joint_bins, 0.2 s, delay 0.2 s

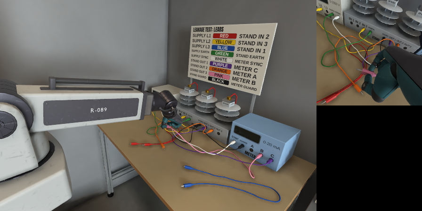R joints 10 79 15 25 -50 -5, 627 -8 115, -6 38 -92, 99 -13 -12, 0, tips 18 36 105, 19 58 103, 7 32 70, -8 28 64, -17 31 56. Torso joints 702. Base. Camera 17 -490 557, 69 61 -38, 66 -75 1

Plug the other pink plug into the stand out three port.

129 132 139 101 128 179 0 128 128 128 128 128 128 128 128 128 128 128 128 128 128 128 128 128 128 128
